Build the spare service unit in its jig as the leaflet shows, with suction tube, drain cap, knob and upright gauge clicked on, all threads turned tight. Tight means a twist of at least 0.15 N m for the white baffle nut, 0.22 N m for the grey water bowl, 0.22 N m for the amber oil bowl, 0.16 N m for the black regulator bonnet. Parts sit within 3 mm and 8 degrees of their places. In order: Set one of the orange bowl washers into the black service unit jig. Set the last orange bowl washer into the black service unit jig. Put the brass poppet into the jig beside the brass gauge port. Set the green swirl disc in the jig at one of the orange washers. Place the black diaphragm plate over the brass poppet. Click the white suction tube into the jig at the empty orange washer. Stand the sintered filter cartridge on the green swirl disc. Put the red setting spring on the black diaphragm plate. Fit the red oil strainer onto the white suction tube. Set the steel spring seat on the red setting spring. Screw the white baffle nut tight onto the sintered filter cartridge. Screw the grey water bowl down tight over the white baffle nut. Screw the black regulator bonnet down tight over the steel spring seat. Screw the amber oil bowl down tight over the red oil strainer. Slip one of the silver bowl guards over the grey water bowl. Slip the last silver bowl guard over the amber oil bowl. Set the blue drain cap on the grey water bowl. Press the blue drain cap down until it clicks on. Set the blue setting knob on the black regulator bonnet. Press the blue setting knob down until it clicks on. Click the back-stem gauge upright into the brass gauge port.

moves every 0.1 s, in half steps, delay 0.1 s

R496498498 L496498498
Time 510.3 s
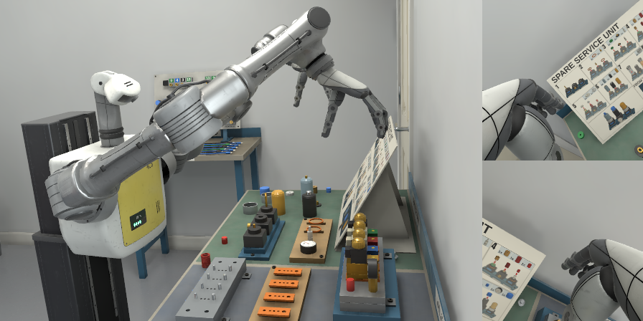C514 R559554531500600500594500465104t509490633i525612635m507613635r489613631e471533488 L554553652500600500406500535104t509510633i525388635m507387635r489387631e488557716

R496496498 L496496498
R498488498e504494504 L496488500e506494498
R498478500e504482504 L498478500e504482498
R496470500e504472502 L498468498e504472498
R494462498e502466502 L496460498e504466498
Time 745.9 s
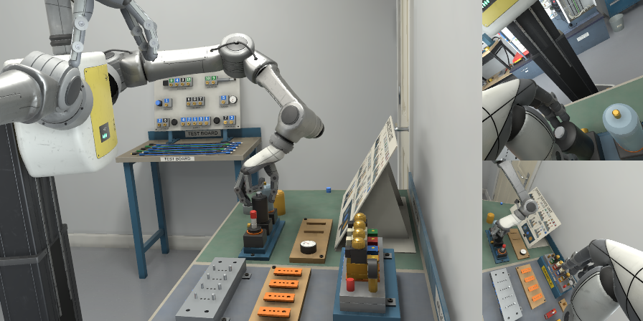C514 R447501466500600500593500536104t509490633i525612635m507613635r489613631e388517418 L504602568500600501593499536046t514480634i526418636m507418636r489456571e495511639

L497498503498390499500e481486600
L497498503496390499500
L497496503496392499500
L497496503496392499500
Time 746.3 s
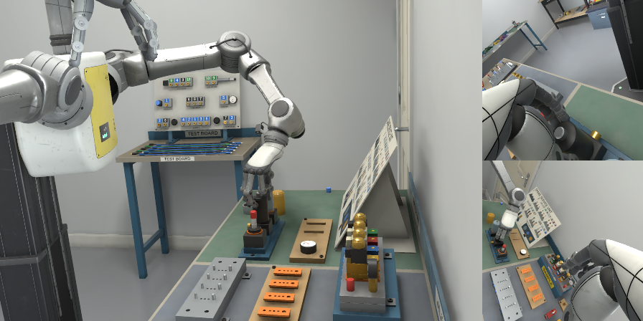C514 R447501466500600500593500536104t509490633i525612635m507613635r489613631e388517418 L504602569499600501539499592046t514480634i526418636m507418636r489456571e491506657

L497496501499390497500
L496498500499390497500
L494496500499390497500e497410430
L496496500499390497500
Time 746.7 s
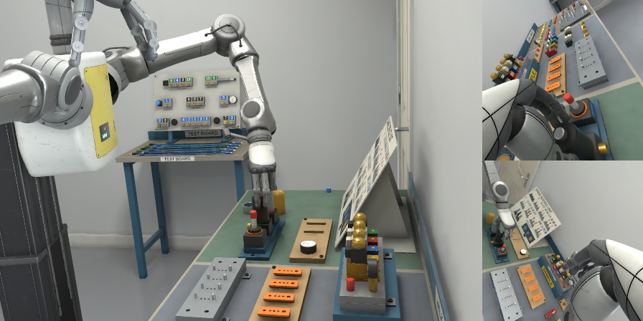C514 R447501466500600500593500536104t509490633i525612635m507613635r489613631e388517418 L504602568498600500470500595046t513480634i526418636m507418636r489456571e489489652

L499496504500390496500e505466425
L498496506500392496500e513514454
L495498509503392497500e522558476
L495500509504390500500t500498500e523566462
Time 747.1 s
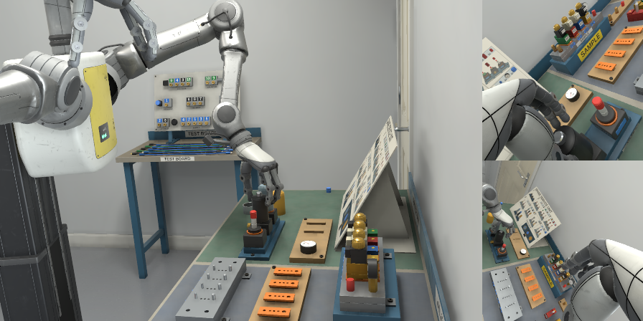C514 R447501466500600500593500536104t509490633i525612635m507613635r489613631e388517418 L505601568499600498410500544047t513481634i526418636m507418636r489456571e491490642

L493500506504392500500e517544427
L493498502505406498500e510522414
L492496499505422498500
L494496500503454497500
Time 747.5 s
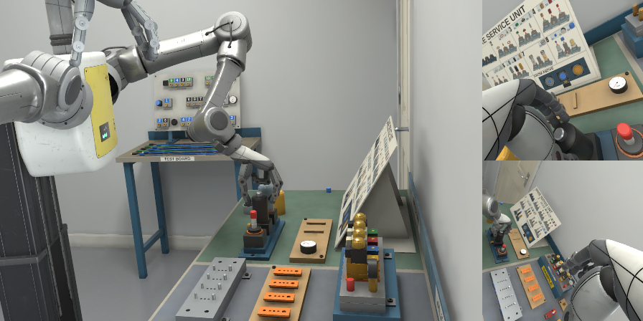C514 R447501466500600500593500536104t509490633i525612635m507613635r489613631e388517418 L504602569499600499404499472046t514480634i526418636m507418636r489456571e494497629

hold
hold
hold
Lt500498500i500503500m500502500
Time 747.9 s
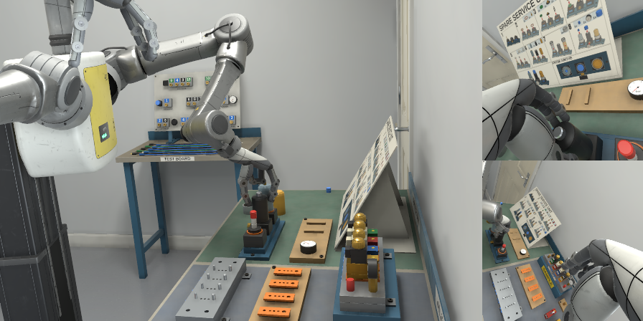C514 R447501466500600500593500536104t509490633i525612635m507613635r489613631e388517418 L504602569500600500409500459045t514480634i526418636m507418636r489456571e494497627

Lt501495500i500506500m500505500
Lt501495500i500506500m500505500
Lt501495500i500506500m500505500
Lt500499499i500502499m500501499
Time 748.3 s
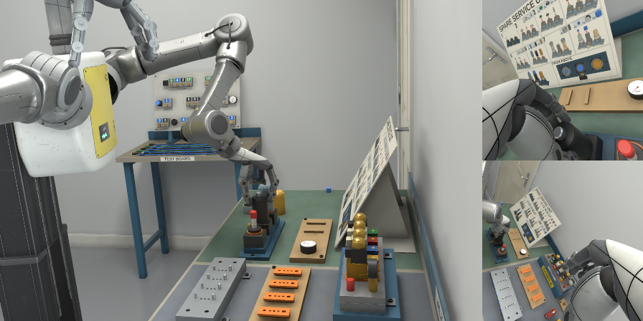C514 R447501466500600500593500536104t509490633i525612635m507613635r489613631e388517418 L504601569500600500409500460038t514476634i526423636m506422636r489456571e494497627

Lt500494499i499504499m500503499r500500499
Lt501489498i499506499m500504499r500500497
Lt501488498i499506499m500505499
L497498503500504500500t501488497i499507498m500506498r500500497
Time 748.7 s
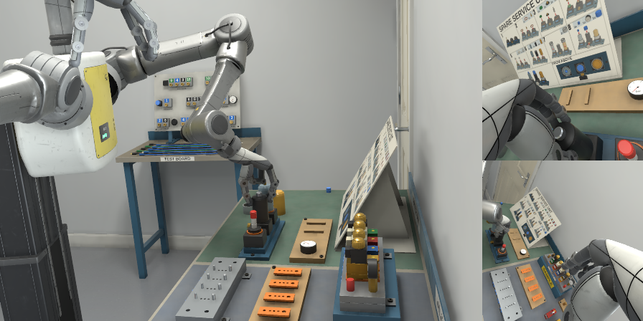C514 R447501466500600500593500536104t509490633i525612635m507613635r489613631e388517418 L504601569500600500409500460036t514475634i526424636m506423635r489456569e494497627

L497498503500530500500t501488497i499508498r500500497
L499498502500562500500t501489498r500500497e497488546
L499498504498588499500t501488498r500500497e493484568
L497498503498602499500t501488498i499507499r500499497
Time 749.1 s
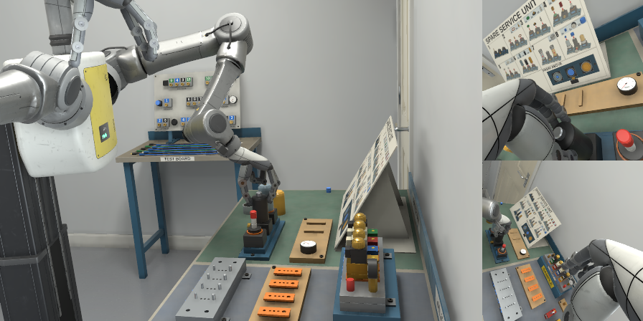C514 R447501466500600500593500536104t509490633i525612635m507613635r489613631e388517418 L504602569500600501401500489035t514476634i526425635m506424635r489456566e493495636

L497498503497610501500t501487498m500505499r500499497e483488594
L497498503497610501500t501487498r500499497
L497498501497612501500t501488498
L499498502497612501500t501487497r500499498e484498558
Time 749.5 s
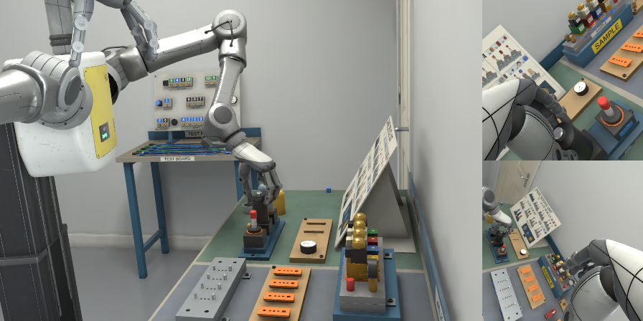C514 R447501466500600500593500536104t509490633i525612635m507613635r489613631e388517418 L504602569500600500422500563035t514475634i526424636m506423635r489455562e490493654

L499498502497612501500t501488497
L499498502500610500500t501487498r500498499
L499498502499610502500t500487498
L499498502499610502500t500487498
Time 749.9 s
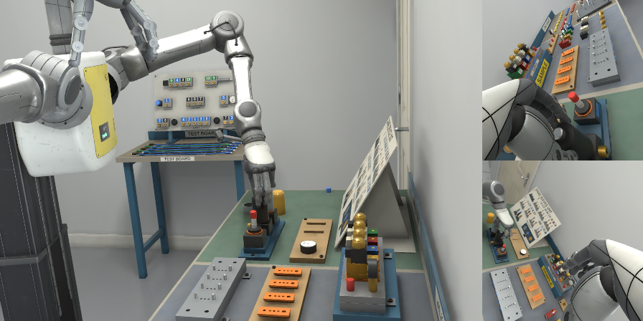C514 R447501466500600500593500536104t509490633i525612635m507613635r489613631e388517418 L504602569500600500503500600035t514476634i526425636m506424635r489453560e489495657

L499498502499610502500t500487497
L499498502499610502500t500487497
L499498502499610502500t500488497
L498498499502610501500t500488497
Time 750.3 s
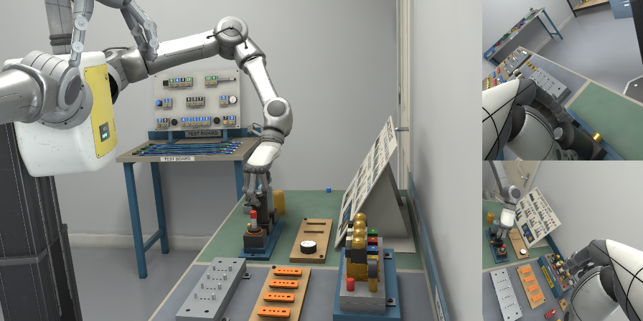C514 R447501466500600500593500536104t509490633i525612635m507613635r489613631e388517418 L504602569500600500567500574035t514475634i526424636m506424635r489453560e493500645

L498498499502610501500t500488497
L498498499502610501500t500488498
L498498499502610501500t500488498e500508389
L498498499503610499500t500488498
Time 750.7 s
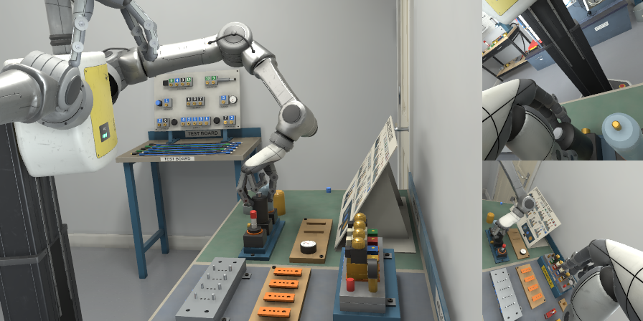C514 R447501466500600500593500536104t509490633i525612635m507613635r489613631e388517418 L504602569500600499600500502035t514476634i526425636m506424635r489453560e495503624

L496498499503610499500t500487497
L496498500502612501500t500487497e491506434
L496498500500610500500t500488498e494508455
L496498499501610498500t500487498
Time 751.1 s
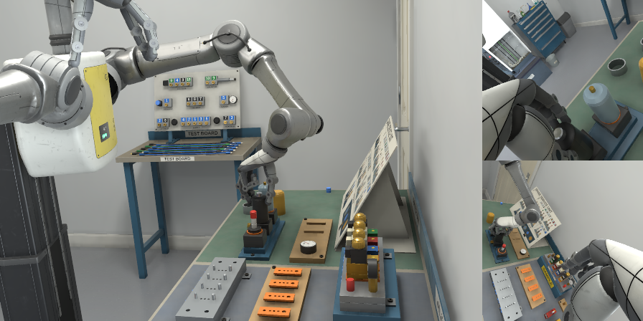C514 R447501466500600500593500536104t509490633i525612635m507613635r489613631e388517418 L504602569499600500571500429035t514476634i526425636m506424635r489453560e494503611

L496498499501612498500t500487498
L496498499501610498500t500487498m500504499
L496498500501610498500t500487498
L496498500501610498500t500487498
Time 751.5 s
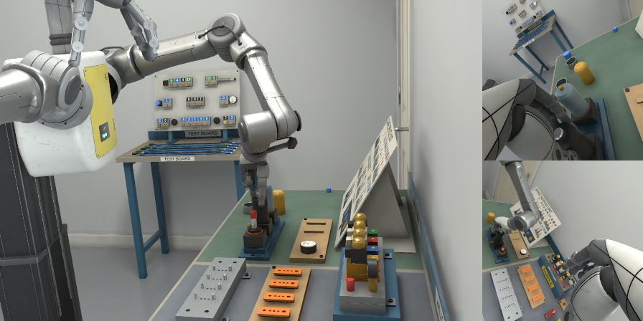C514 R447501466500600500593500536104t509490633i525612635m507613635r489613631e388517418 L504602569500600500488500401035t514476634i526425636m506424635r489453560e490494604

L496498500500610500500t500487497
L495498502500610500500t500487497e495466519
L495498502500610500500t500487497
L497498501500608500500t500487497
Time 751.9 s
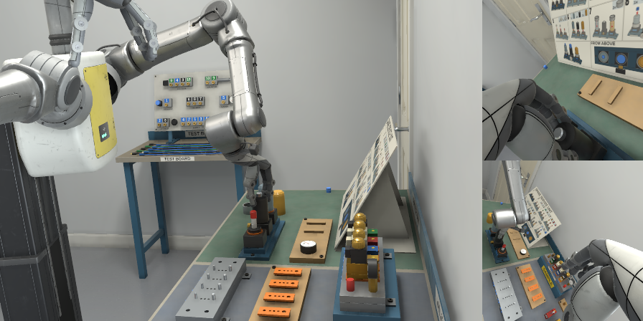C514 R447501466500600500593500536104t509490633i525612635m507613635r489613631e388517418 L504602569500600500426500433035t514476634i526425636m506424635r489453560e489485607

L495498502500598500500t500487497
L495498502498580499500t500487498
L495498502498546499500t499488498
L495498502498516499500t499488497
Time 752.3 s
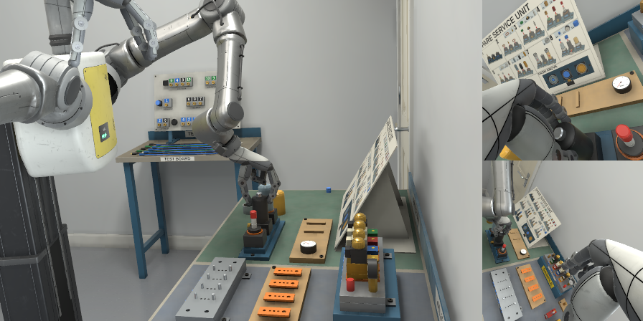C514 R447501466500600500593500536104t509490633i525612635m507613635r489613631e388517418 L504602569500600500400500492035t514476634i526425636m506424635r489453560e488479613

Lt499487497
Lt499487497
Lt499488497
Lt499488497
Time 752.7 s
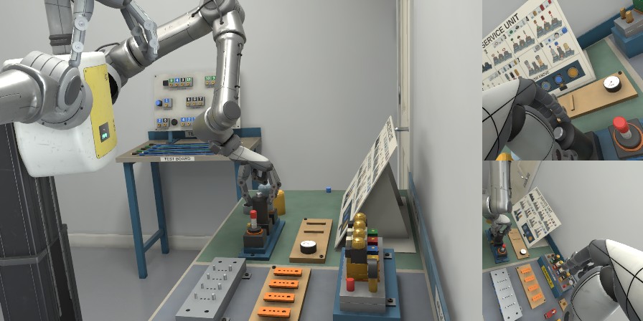C514 R447501466500600500593500536104t509490633i525612635m507613635r489613631e388517418 L504602569500600500400500494036t514475634i526424636m506423636r489453560e488479613

L497498503t499488497
Lt499488497
Lt499488497
Lt499488498
Lt499488498
Lt499488498
Lt499494499i500504499m500503499
Lt500500499i500501500m500501500
L497498503t500501500i500499500m500499500
hold
Lt500501500i500499500m500499500
Li500499500m500499500
Lt499504500i499496500m500496500
Lt500503500i499496500
Lr500501502
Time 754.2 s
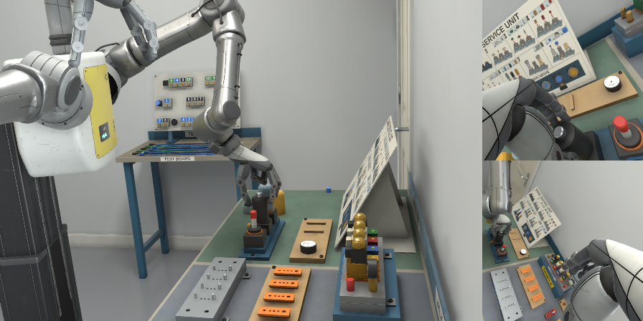C514 R447501466500600500593500536104t509490633i525612635m507613635r489613631e388517418 L504602569500600500400500494045t514480634i526419636m506418636r489453560e488479613

Lr500503506
L497498501500476500500r500503507
L499498502500434500500i500500499m500501499r500502507
L499500502500404500500r500501505e505536459
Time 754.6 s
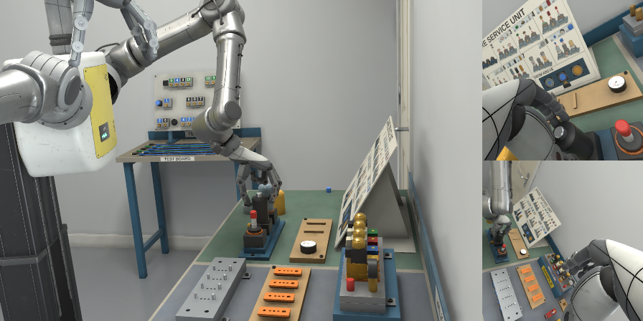C514 R447501466500600500593500536104t509490633i525612635m507613635r489613631e388517418 L504602569500600499407500464046t514480634i525418635m506418635r489456568e488481611

L497500501502394501500
L497498501502394501500r500500502
L497498501500394500500
L499500504500392500500
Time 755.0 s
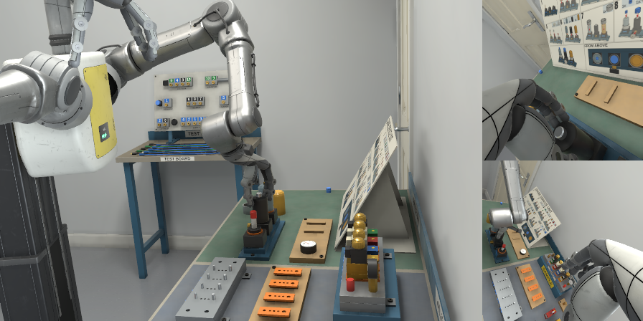C514 R447501466500600500593500536104t509490633i525612635m507613635r489613631e388517418 L504602569501600500460500409046t514480634i525418635m506419635r489457571e490491606

L499500504500392500500
L499500502500394500500
L499500502500394500500e512552518
L499500504498394499500
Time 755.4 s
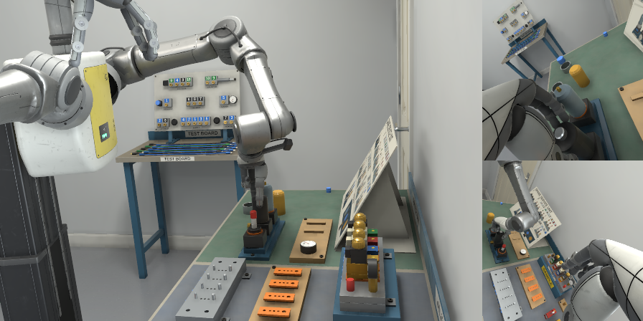C514 R447501466500600500593500536104t509490633i525612635m507613635r489613631e388517418 L504602569500600501528501404046t514480634i525418635m506419635r489457571e493502608

L499498504498396499500
L499498504500394500500
L499500504498394499500
L498500506498394499500e507522576
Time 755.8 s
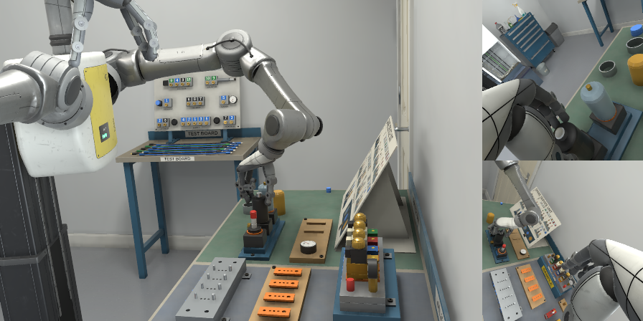C514 R447501466500600500593500536104t509490633i525612635m507613635r489613631e388517418 L504602569500600501587500451046t514480634i525418635m506419635r489457571e495510619

L498500506497394501500
L499498504498394499500
L499498504498394499500
L496498505498392499500
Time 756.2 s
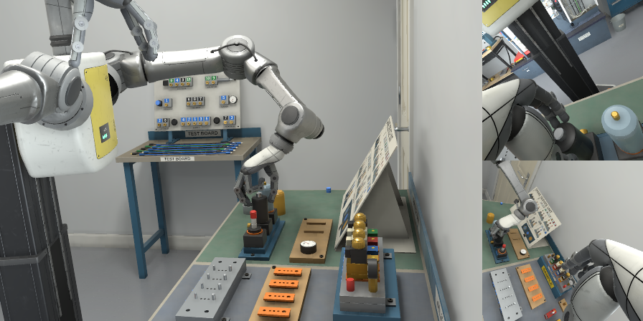C514 R447501466500600500593500536104t509490633i525612635m507613635r489613631e388517418 L504602569500600501596500527046t514480634i525418635m506419635r489457571e495512638

L496500505496392499500e483490601
L497498503496392499500
L497498503498394499500
L495498502499394497500
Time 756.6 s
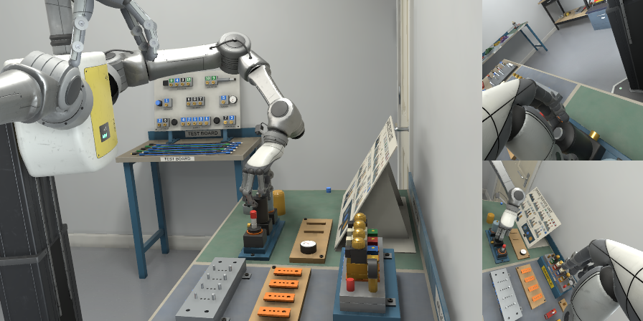C514 R447501466500600500593500536104t509490633i525612635m507613635r489613631e388517418 L504602569499600501548500588046t514480634i525418635m506419635r489457571e491508657

L496498500497394497500
L496496500497394497500
L496496500499394497500
L496496500499394497500
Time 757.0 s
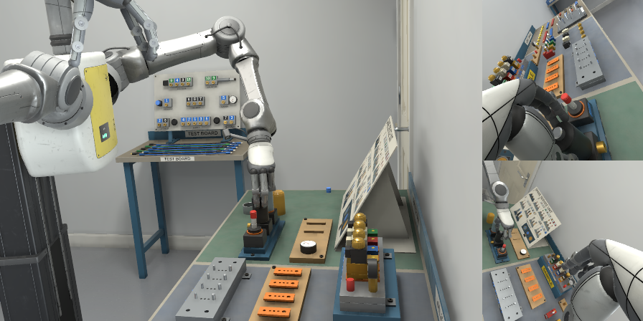C514 R447501466500600500593500536104t509490633i525612635m507613635r489613631e388517418 L504602569498600500472500596046t514480634i525418635m506419635r489457571e489492655

L498494499499392497500e502438406
L499496502500392496500e508484435
L497498507503394497500e516534470
L494500510503394497500e522562476
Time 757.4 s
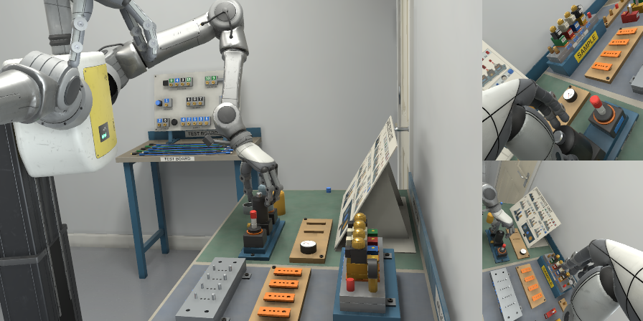C514 R447501466500600500593500536104t509490633i525612635m507613635r489613631e388517418 L504602568499600498408499539046t513481634i525418635m506419635r489457571e491487642

L492500510505394498500e521554450
L492498503505402498500e519554445
L492496499503414497500
L494498500503438497500
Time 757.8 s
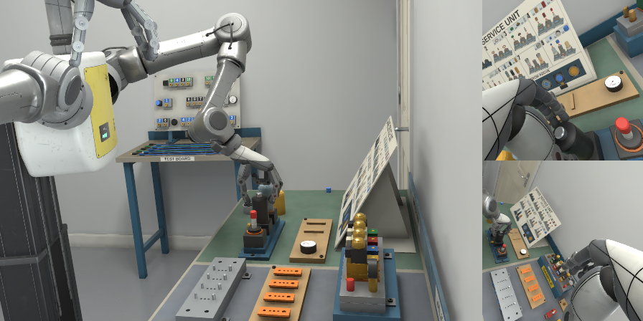C514 R447501466500600500593500536104t509490633i525612635m507613635r489613631e388517418 L504602569499600499403499477046t514480634i525418635m506419635r489457571e494499634

L495496502503472497500
L497496503
hold
hold
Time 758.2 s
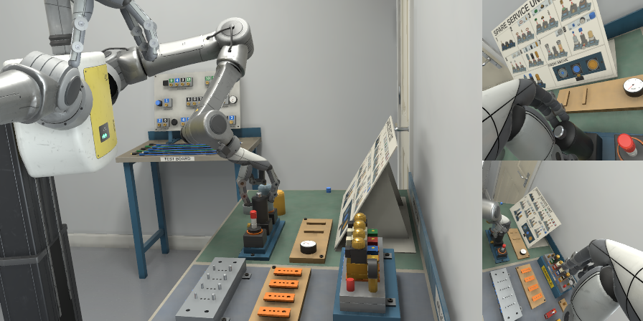C514 R447501466500600500593500536104t509490633i525612635m507613635r489613631e388517418 L504602569500600500406500465046t514480634i525418635m506419635r489457571e495500631

L497498501
hold
L500498500
hold
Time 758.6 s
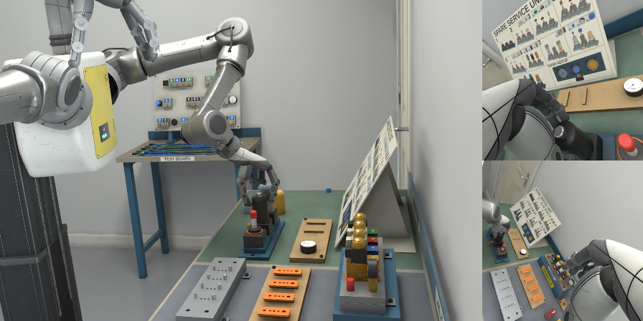C514 R447501466500600500593500536104t509490633i525612635m507613635r489613631e388517418 L504602569501600500406501466046t514480634i525418635m506419635r489457571e495500630

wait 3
Lt500499500i500501500m500501500
Lt501495500i500504500m500504500
hold
Li500504500m500504500
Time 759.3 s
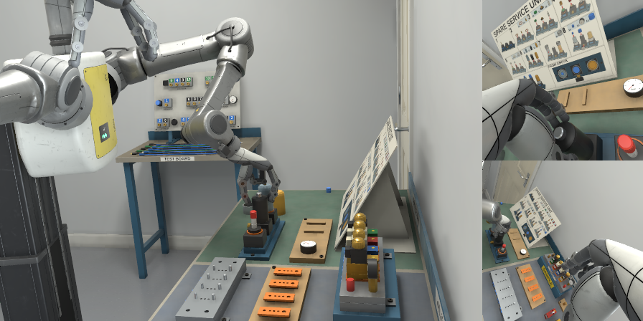C514 R447501466500600500593500536104t509490633i525612635m507613635r489613631e388517418 L504602569501600500406501466041t514478634i525420635m506421635r489457571e495500630

Lt500501500i500504500m500504500
Li500504500m500499500
Lt500496500i500501500m500501500
Lt501486497i499505499m500506498r500500498
Lt501481496i499507498m500508497r500500497
Lt501486497m500506498r500500497
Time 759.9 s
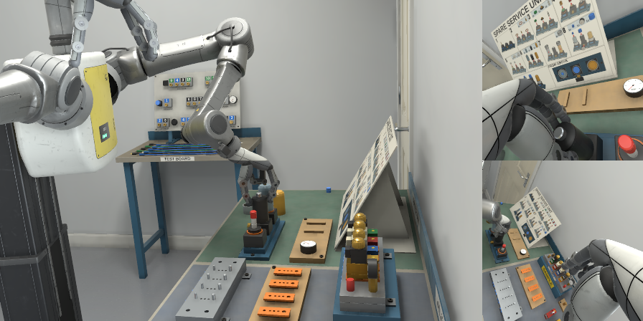C514 R447501466500600500593500536104t509490633i525612635m507613635r489613631e388517418 L504602569501600500406501466036t514475634i525423635m506423635r489457570e495500630

L497498501500504500500t501484496i499508498m500507498r500500497
L497498501500530500500t501484496r500500497
L499498502500562500500t501482496i499510498m500509498r500500497e495486545
L499498502497588501500t501482496r500500497
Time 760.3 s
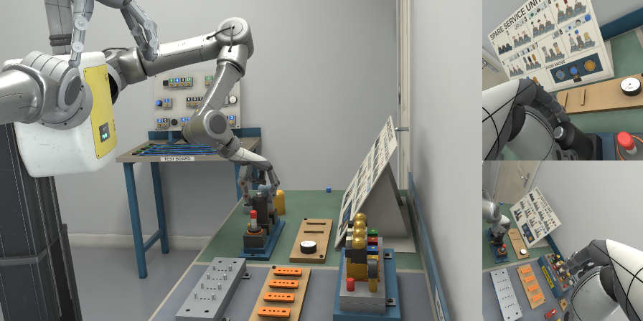C514 R447501466500600500593500536104t509490633i525612635m507613635r489613631e388517418 L504602569501600501402501480035t514475634i525424635m506424635r489456566e494499635

L497498501497602501500t501480495m500510497r500499497e486484587
L497498501498608499500t501477494i499511498m500510497r500499497
L497498501500610500500t502475493i499512497m500511496e479486578
L497498501499610502500t501475493r500499498
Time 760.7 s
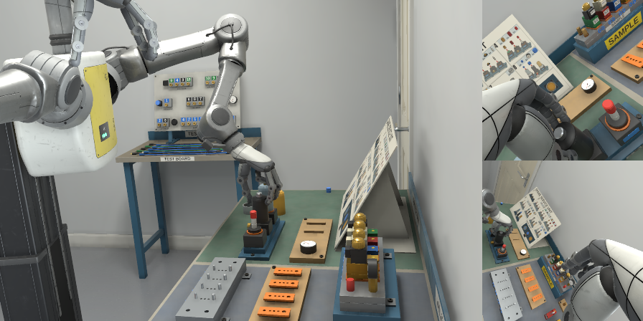C514 R447501466500600500593500536104t509490633i525612635m507613635r489613631e388517418 L504602569501600501420500560035t514475634i526424635m506425635r489455562e491495652

L497498501497610501500t501475493
L497498501497610501500t501475493r500498499
L497498501499610502500t501475493
L497498501499610502500t501475493
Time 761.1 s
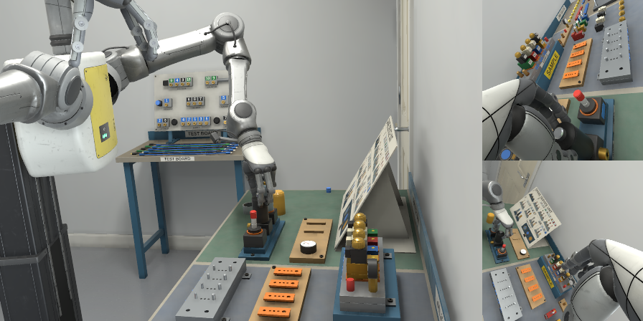C514 R447501466500600500593500536104t509490633i525612635m507613635r489613631e388517418 L504602569501600500478500598034t514475634i526425635m507425635r489454560e489494657

L497498501499608502500t501475493e517524462
L497498501499608502500t501475493
L497498501501608503500t501475493
L497498501501608503500t501475493
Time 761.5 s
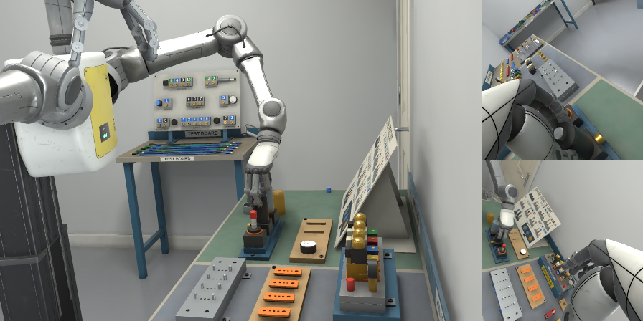C514 R447501466500600500593500536104t509490633i525612635m507613635r489613631e388517418 L504602569501600499555500583034t514475634i526424635m507424635r489453560e493499647

L496498500502608501500t501475493e517518395
L496498500502608501500t501475493
L496498500502608501500t501475493
L497498501502608501500t501475493
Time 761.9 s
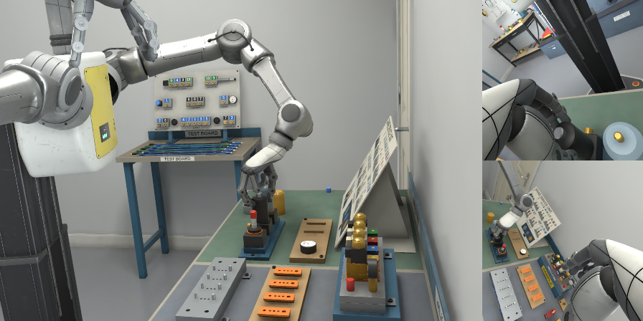C514 R447501466500600500593500536104t509490633i525612635m507613635r489613631e388517418 L504602569500600499598500518034t514475634i526424635m507425635r489453560e495502627

L497498501503608499500t501475493
L496498500503610499500t501475493e491506417
L496498500503610499500t501475493e492508443
L497498501500608500500t501475493
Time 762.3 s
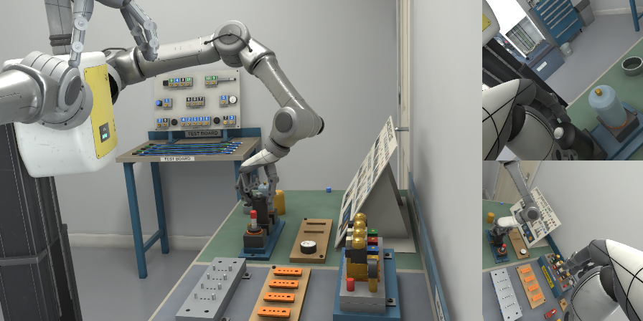C514 R447501466500600500593500536104t509490633i525612635m507613635r489613631e388517418 L504602569500600500581500442034t514475634i526425635m507425635r489453560e494503612

L497498503500608500500t501475493
L497498503501608498500t501475493
L497498501501610498500t501475493
L497498501501608498500t501475493
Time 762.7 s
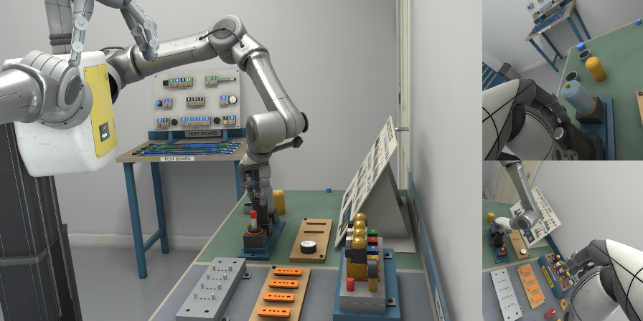C514 R447501466500600500593500536104t509490633i525612635m507613635r489613631e388517418 L504602569500600500515500401034t514475634i526425635m507425635r489453560e491495604

L497498503500608500500t501475493e487460491
L497498501500608500500t501475493e493468508
L497498501501608498500t500478494i498510498m500509497
L497498503501608498500t501476493i498512497m500511497
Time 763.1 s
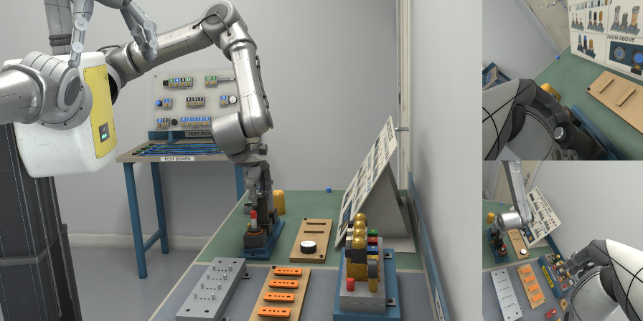C514 R447501466500600500593500536104t509490633i525612635m507613635r489613631e388517418 L504602569500600500432500427034t514475634i526424635m506425634r489453560e488486604

L497498503500606500500t501476493
L500498500498588499500t500476493m501509497
L502498494498564499500t500476493i500515497m501506498
L502498490498536499500t500478493
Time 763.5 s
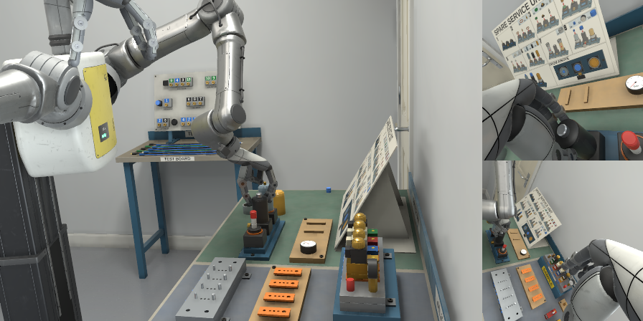C514 R447501467500600500593500537104t509490633i525612635m507613635r489613631e388517418 L504602570500600501402500481032t515473633i525422635m505428634r489453560e487480610

Lt499478493
Lt499477494i499516496
Lt499477494
Lt499483495i499512497m501505498
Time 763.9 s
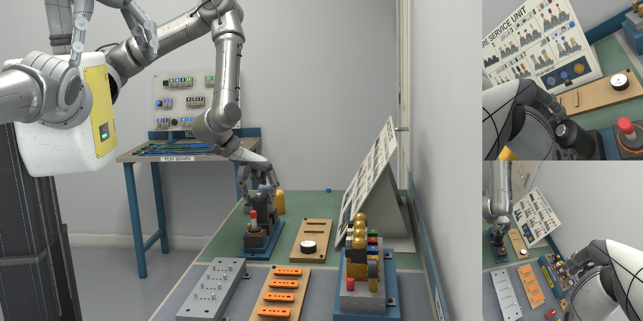C514 R447501466500600500593500536104t509490633i525612635m507613635r489613631e388517418 L504602570500600501401501486032t515473634i525422635m505428634r489453560e487479610

L499498497500500500500t500494499i500504500m500502500
L497498501500498500500t500500499i500499500m500499500
Lt500501500
L499498502498496499500m500499500
Lt500501500i500499500
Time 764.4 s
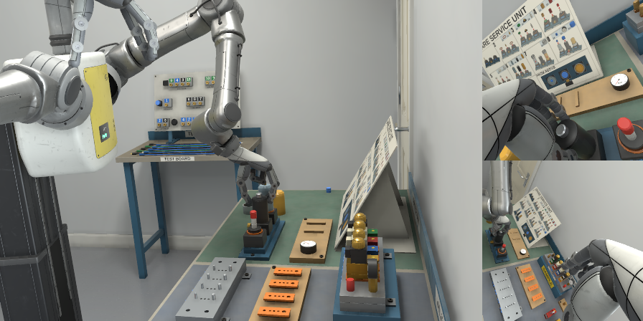C514 R447501465500600500593500536104t509490633i525612635m507613635r489613631e388517418 L504602570501600501401501486036t514475633i525420636m505426635r489453560e487479610

L497498501500496500500t500502500i500497500m500497500
L497498501500496500500t499505500i500495500m501492500r500501503
L499494502i500497500m502491500r500501506
L499482502i501500500m502495501r500501506
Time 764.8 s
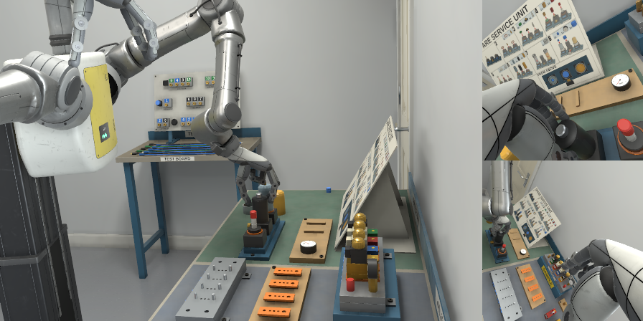C514 R447501466500600500593500536104t509490633i525612635m507613635r489613631e388517418 L504602570501600501401501483044t514479633i525417636m505420635r489454562e487479610

L499470504500498500500r500501506
L497462503i500501500r500502505
L497460501500492500500
L497474501500456500500r500501502e494492483
